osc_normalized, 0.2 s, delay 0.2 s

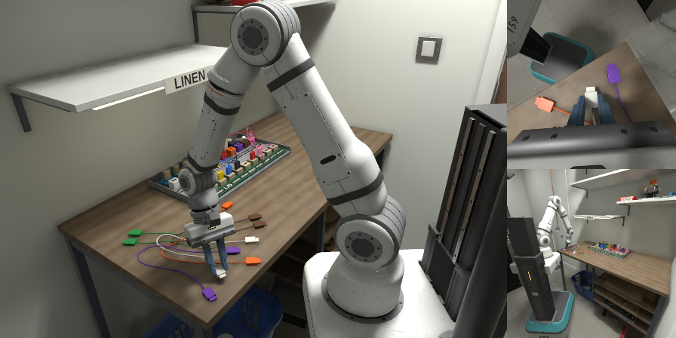R 370 -118 30, -17 30 -94, 88 47 -1, 21. Base. Camera 268 553 651, 1 -88 -47, -100 1 -4

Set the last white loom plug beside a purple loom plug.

[0.000, -0.001, -0.004, 0.000, 0.000, 0.000, 1.00, 0.000, 0.000, 0.000]
